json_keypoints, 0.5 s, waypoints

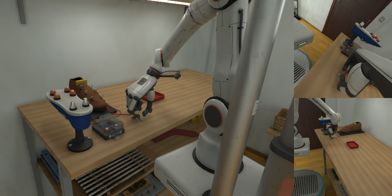R 427 78 17, 1 0 -100, -8 100 0, 5, tips 24 48 155, 25 87 157, 9 61 105, -14 57 94, -31 55 85. Base. Camera -251 546 445, 75 -55 -37, -58 -82 4
{"arm": {"points": [425.5, 77.8, 136.6, 428.0, 65.4, 16.6, 425.9, 90.3, 16.6], "thumb": [24.2, 47.6, 154.5], "index": [24.9, 86.8, 157.4], "middle": [8.5, 61.1, 104.8], "ring": [-14.2, 57.2, 93.7], "little": [-30.6, 55.1, 84.7]}, "base": [0.0, 0.0, 0.000]}

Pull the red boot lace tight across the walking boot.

{"arm": {"points": [486.0, 50.5, 186.1, 481.9, 39.2, 66.0, 492.4, 61.3, 66.1], "thumb": [24.3, 47.7, 154.5], "index": [24.7, 86.0, 157.2], "middle": [8.3, 61.5, 105.3], "ring": [-14.3, 57.3, 93.7], "little": [-30.3, 55.1, 84.8]}}
